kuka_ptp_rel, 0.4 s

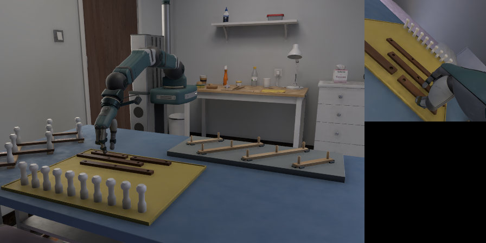R joints 85 71 39 33 6, 154 -791 815, 6 0 -100, 2 -100 0, 15, tips 15 26 124, 15 68 125, 6 44 74. Torso joints 549. Base. Camera 747 -1626 1127, -36 91 -22, 93 36 -1

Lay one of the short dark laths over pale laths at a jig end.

PTP_REL {A1 -0.05, A2 1.19, A3 -0.45, A4 -0.73, A5 0.04}
GRIP(15.3)
